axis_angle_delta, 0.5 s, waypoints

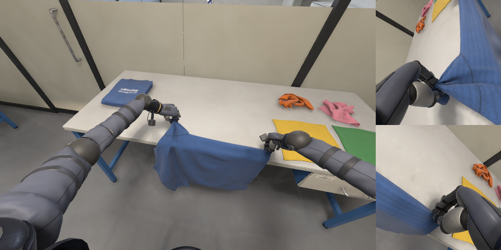R 633 -268 857, 0 0 -100, 100 1 0, 0, tips 15 46 121, 21 58 126, 4 56 125, -12 51 122, -28 53 109. L 703 221 881, 27 0 -96, -41 91 -11, 0, tips 14 -45 123, 16 -58 126, 3 -55 126, -13 -49 122, -28 -51 110. Base. Head 12 45. Camera 130 17 1457, 69 15 -71, 21 -98 0

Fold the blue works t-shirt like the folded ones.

right position: 2.1 0.0 -0.3; rotation: -0.24 -0.96 -0.12 0.2; thumb: 0.4 2.3 -1.2; index: -0.1 -1.9 -0.8; middle: 0.0 -0.8 -0.4; ring: 0.0 0.1 0.0; little: 0.0 0.0 0.0
left position: 3.4 0.1 -0.5; rotation: -0.03 -1.00 0.06 6.0; thumb: 0.5 -2.6 -1.4; index: 0.3 2.1 -0.8; middle: 0.1 1.0 -0.5; ring: 0.0 0.0 0.0
base: 0.0 0.0 0.0
